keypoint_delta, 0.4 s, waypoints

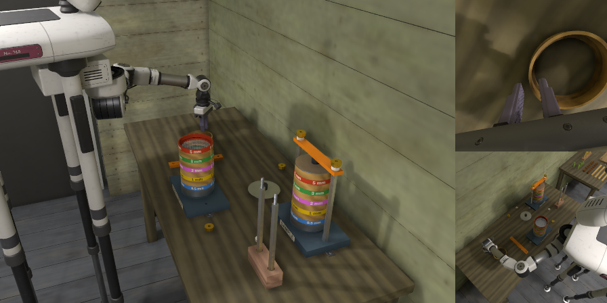R -113 867 1793, 1 100 0, -36 0 -93, 24. Base. Camera 1673, 0 49 87, 100 0 0

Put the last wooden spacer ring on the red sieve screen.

R500521500 B500500500
